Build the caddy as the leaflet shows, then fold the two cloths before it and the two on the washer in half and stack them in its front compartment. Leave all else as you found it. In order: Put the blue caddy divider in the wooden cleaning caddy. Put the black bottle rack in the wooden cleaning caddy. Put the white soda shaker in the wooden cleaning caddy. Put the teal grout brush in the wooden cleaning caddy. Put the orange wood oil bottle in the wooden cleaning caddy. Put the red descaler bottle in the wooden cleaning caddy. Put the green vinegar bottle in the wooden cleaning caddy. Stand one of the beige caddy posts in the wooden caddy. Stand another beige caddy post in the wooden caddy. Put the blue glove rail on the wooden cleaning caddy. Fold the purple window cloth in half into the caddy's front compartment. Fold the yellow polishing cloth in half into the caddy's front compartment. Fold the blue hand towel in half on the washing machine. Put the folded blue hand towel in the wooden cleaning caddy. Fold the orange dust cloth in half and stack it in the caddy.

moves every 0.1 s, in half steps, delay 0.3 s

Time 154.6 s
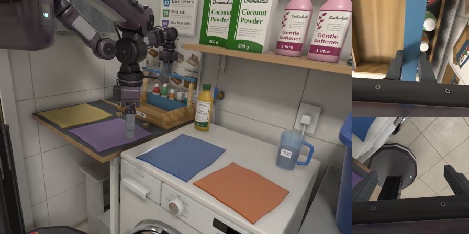C520 R474567415500600500520500402110e453473349 L493561590499600500563501578023e421526539

L498506500500500498500
L496506499
L496508497
L498512498
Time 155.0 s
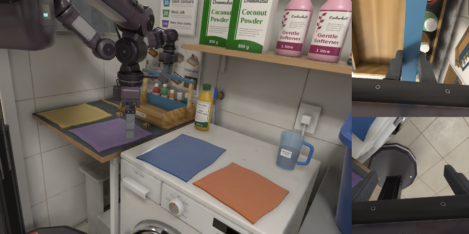C520 R474567415500600500520500402110e453473349 L494563590500600499563501578023e421526539

L498514498
L498500502500500500500
L498500500
hold
